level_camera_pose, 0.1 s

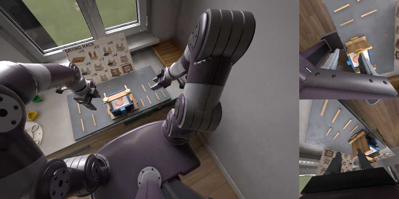R 29 555 392, -55 82 14, -25 0 -97, 48. L -276 532 265, 1 100 1, 9 -1 100, 60. Base. Camera 781, 0 88 47, 100 0 0
R507639348445582514475500403048 L431633316501600501509499600060 B500500500

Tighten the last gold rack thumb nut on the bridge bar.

R507639348445582515475500403048 L423631310500600500509500600060
